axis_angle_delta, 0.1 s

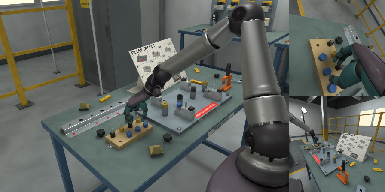R 571 14 62, 0 0 -100, 70 72 0, 33, tips 15 22 124, 24 71 126, 7 71 125, -10 40 66, -21 39 59. Base. Camera -62 555 591, 65 -61 -45, -70 -72 -4

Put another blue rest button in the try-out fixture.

position: 0.0 -0.2 -2.6; gripper: 3.3; thumb: 0.0 0.0 0.0; index: 0.0 0.1 0.0; ring: 0.0 0.0 0.0; little: 0.0 0.0 0.0
base: 0.0 0.0 0.0
